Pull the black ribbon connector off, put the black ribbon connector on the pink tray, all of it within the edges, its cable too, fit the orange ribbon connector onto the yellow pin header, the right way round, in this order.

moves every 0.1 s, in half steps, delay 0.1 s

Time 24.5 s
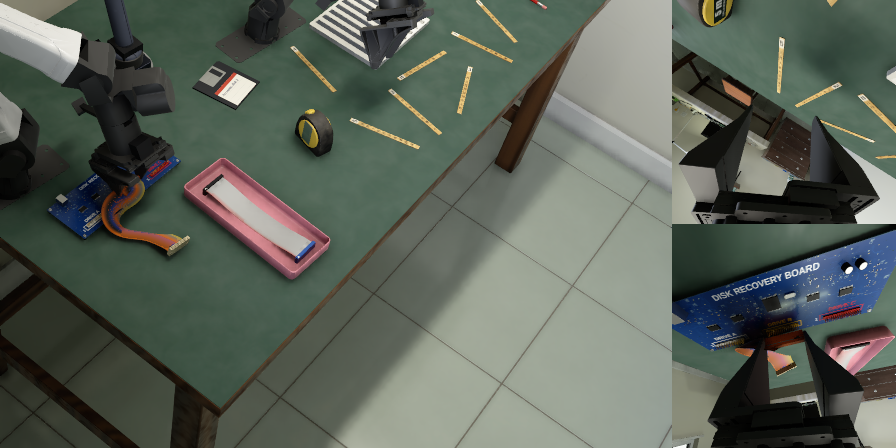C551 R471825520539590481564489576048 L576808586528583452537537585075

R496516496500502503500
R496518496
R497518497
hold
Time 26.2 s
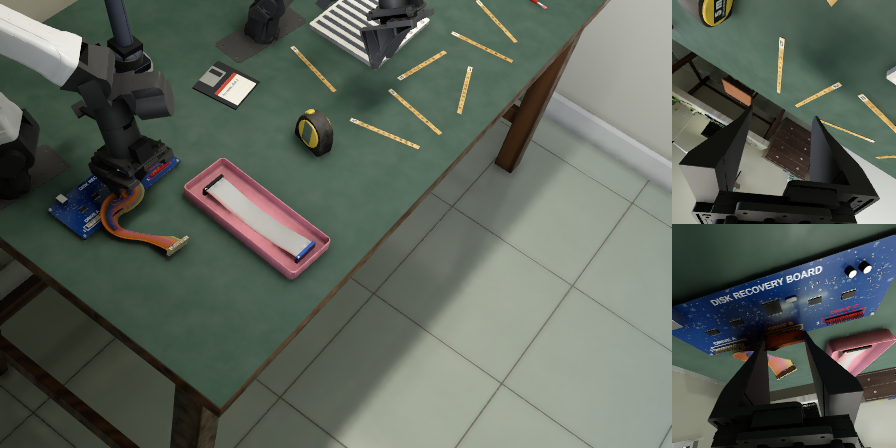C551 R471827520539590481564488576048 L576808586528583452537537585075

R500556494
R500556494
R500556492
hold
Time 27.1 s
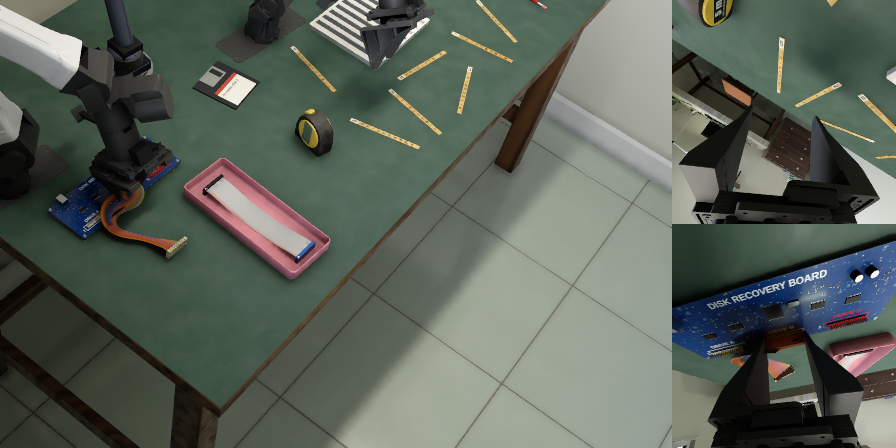C551 R471829519539590481563489577048 L576808586528583452537537585075

hold
R501490496499504499516
R500498497
R500500497
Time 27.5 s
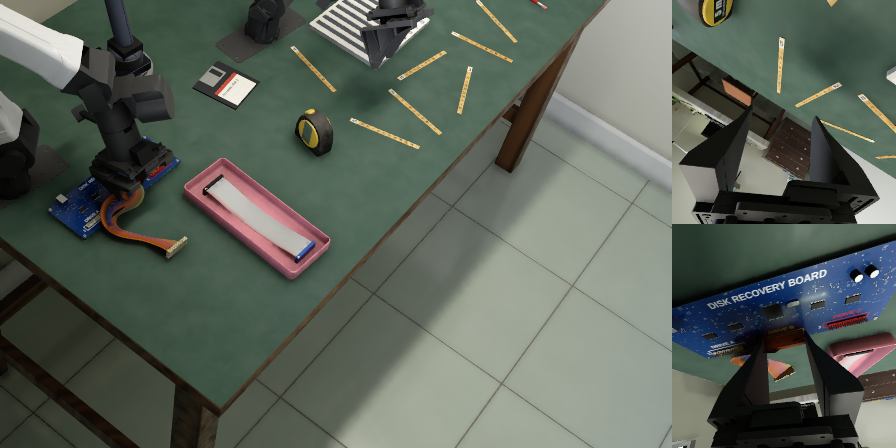C551 R472828520539590481563488577058 L576808586528583452537537585075

R496498496
R496472496
R493442496499502501503
R494412500
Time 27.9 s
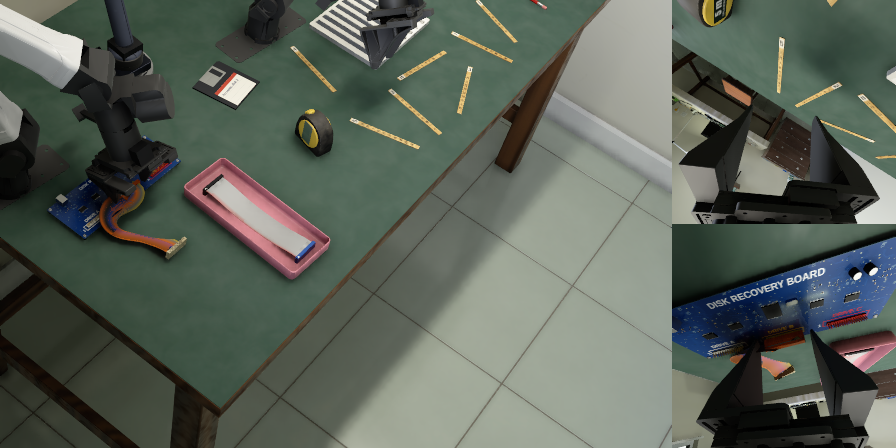C551 R471828520539590481564489576064 L576808586528583452537537585075

R493400504499502499503
R489396509
R486400509
R489428506
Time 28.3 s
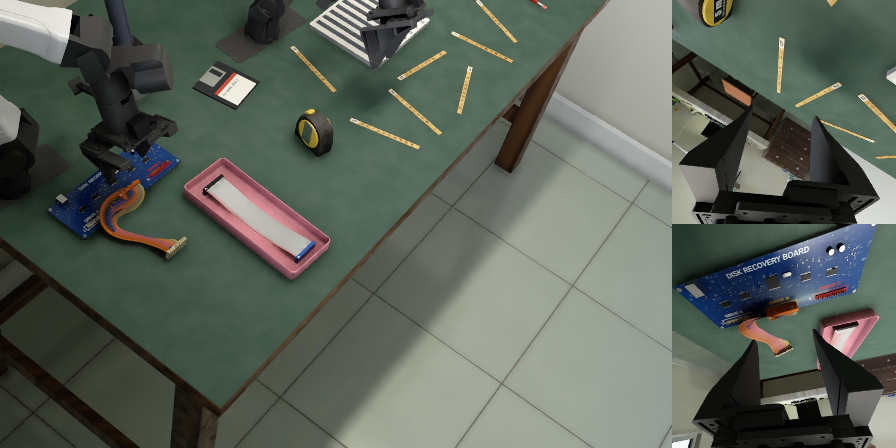C551 R470811520538590480564490576070 L576808586528583452537537585075

hold
R496486501
hold
hold
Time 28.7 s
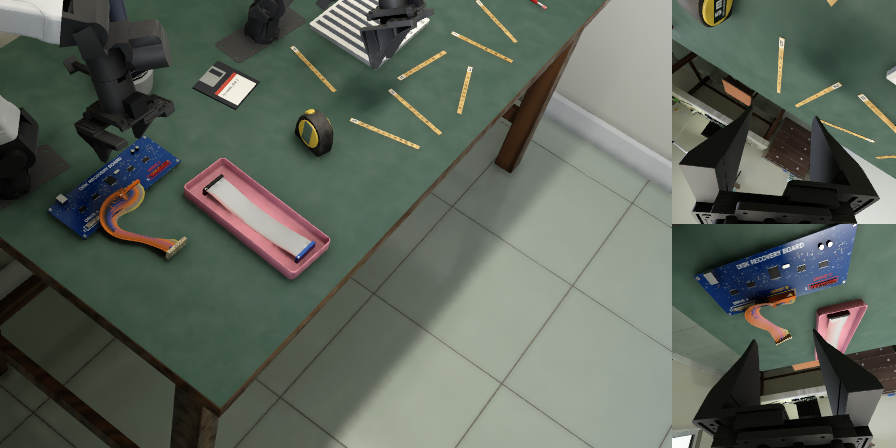C551 R468803521537591480565490576070 L576808586528583452537537585075

hold
hold
hold
hold
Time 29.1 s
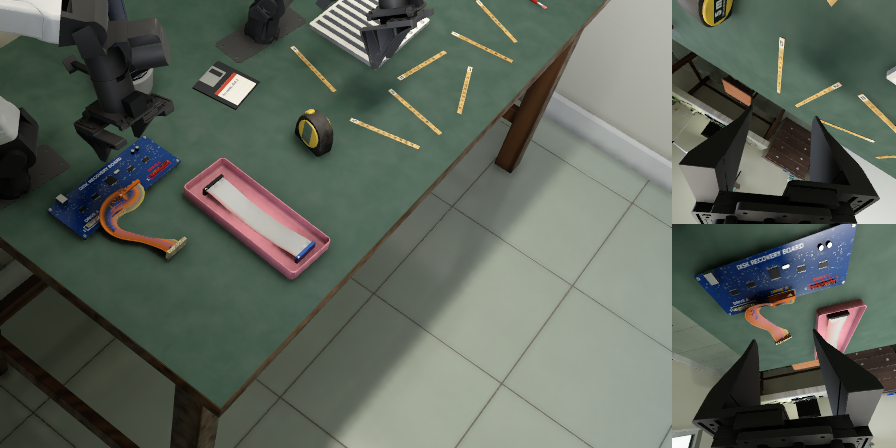C551 R468803521537591480564490576070 L576808586528583452537537585075

hold
hold
hold
hold
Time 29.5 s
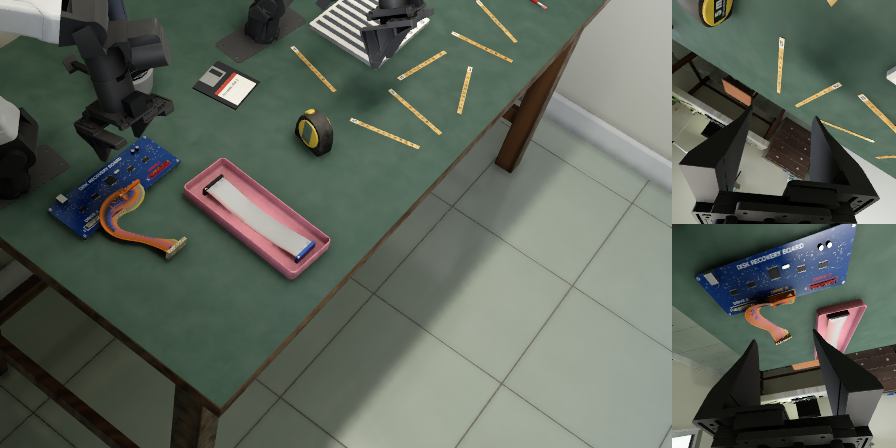C551 R468803521537591480564490576070 L576808586528583452537537585075

done
